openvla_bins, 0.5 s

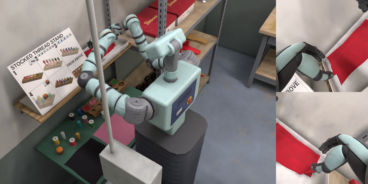R -166 -361 1812, -30 62 73, -74 -63 23, 40, tips 13 13 104, 17 65 105, 3 66 105. L -262 -260 1712, -16 58 79, 77 58 -27, 40, tips 12 -13 105, 18 -65 105, 3 -66 105. Base. Camera 1544, -2 -71 -71

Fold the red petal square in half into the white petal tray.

128 128 128 128 128 128 126 128 128 128 128 128 128 128 128 128 127 132 132 128 128 128 55 128 117 128 128 137 128 128 138 128 128 128 128
